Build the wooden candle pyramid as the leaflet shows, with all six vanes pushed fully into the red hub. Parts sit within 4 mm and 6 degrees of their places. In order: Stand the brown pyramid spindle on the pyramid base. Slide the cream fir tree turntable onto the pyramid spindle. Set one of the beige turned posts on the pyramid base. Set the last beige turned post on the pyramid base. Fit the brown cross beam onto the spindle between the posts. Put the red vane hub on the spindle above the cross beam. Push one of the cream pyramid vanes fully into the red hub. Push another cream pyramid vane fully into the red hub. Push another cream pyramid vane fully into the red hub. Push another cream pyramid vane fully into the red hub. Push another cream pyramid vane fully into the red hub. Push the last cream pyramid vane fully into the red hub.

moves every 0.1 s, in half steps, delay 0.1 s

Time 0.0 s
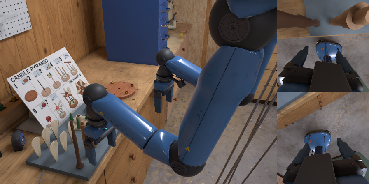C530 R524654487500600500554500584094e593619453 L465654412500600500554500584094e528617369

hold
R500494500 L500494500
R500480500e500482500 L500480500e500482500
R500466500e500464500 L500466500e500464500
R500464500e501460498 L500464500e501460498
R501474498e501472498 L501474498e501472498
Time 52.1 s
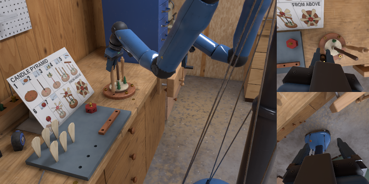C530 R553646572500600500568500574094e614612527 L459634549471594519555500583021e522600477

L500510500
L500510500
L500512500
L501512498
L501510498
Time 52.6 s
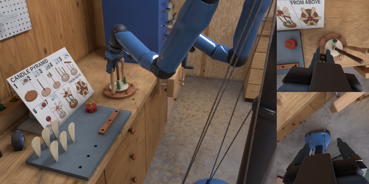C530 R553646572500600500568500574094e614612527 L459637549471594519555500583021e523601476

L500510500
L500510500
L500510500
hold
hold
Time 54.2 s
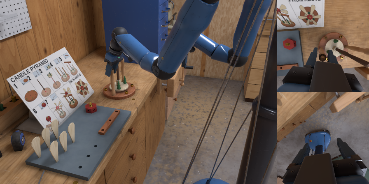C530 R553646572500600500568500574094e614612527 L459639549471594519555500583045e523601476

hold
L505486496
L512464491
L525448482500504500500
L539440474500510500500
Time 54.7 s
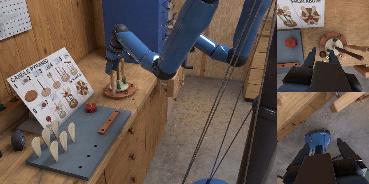C530 R553646572500600500568500574094e614612527 L460634548471594519556500583046e523601476

L537462464498520499500
L526498452497528498500
L514524445497534498500
L506530443497536501500
L501532443497534501500
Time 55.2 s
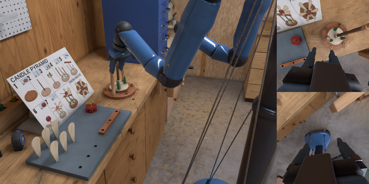C530 R553646572500600500568500574094e614612527 L468632534478594525576501565046e529607464

L499532442497534498500
L499530439497534498500
L499530439498534499500
L498532441498534499500
L498530441496534500500
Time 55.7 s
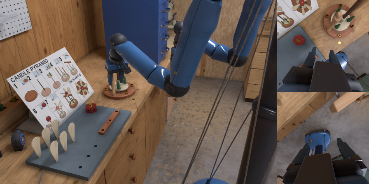C530 R553646572500600500568500574094e614612527 L468641518488595528593501537046e534610454

L499530439496534500500
L496530440498534499500
L494532439498534499500
L493530440496534500500
L491530441496534500500
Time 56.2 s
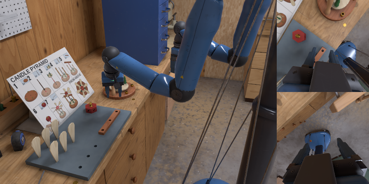C530 R553646572500600500568500574094e614612527 L467648503497596529600501508046e536611449

L489530440497534501500
L486530441498534499500
L483530441497534498500
L485524450496530500500
L490518462497522501500
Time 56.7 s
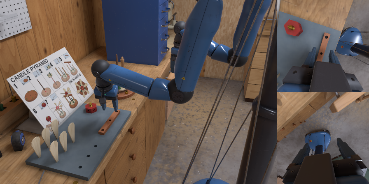C530 R553646572500600500568500574094e614612527 L463657486507596526596500473046e534611446

L494510475499514502500
hold
hold
L500500500
hold
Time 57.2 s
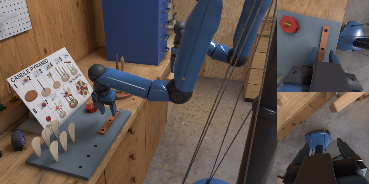C530 R553646572500600500568500574094e614612527 L462658483508597525595500467046e534611446

L500504500500500500504
L501516503
L502528504
L502536504
L501538503
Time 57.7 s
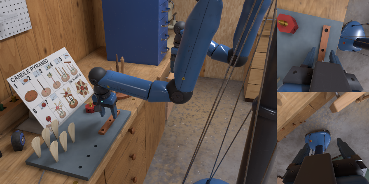C530 R553646572500600500568500574094e614612527 L462664483508597525595500467050e534611446

L500534500
L500528500
L500516500498498499500
hold
L500498500500500500500
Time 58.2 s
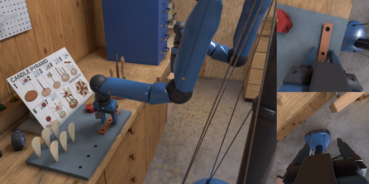C530 R553646572500600500568500574094e614612527 L462670483509597524595499468050e534611446

hold
L500500500500500500460
L500500500500500500460
L500498500500500500460
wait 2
L500500500500500500466
hold
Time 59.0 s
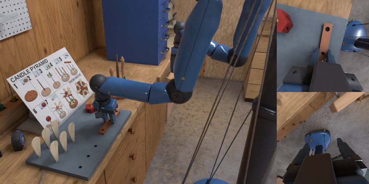C530 R553646572500600500568500574094e614612527 L462670483509597524595499468026e534611446

hold
L500494500
L502476501
L502454508
L505442531
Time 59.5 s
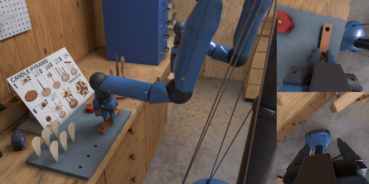C530 R553646572500600500568500574094e614612527 L463665484508597524595500468025e534611446

L509436556
L511436572
L512440579
L512440582
L513440580
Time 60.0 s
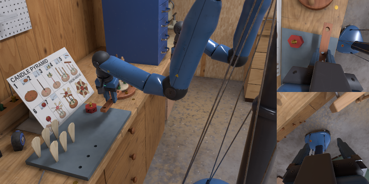C530 R553646572500600500568500574094e614612527 L465650501508597524595500468025e530610450

L513440580
L511440581502500501500
L511438581
L511440581503500502500
L512440582505498503500
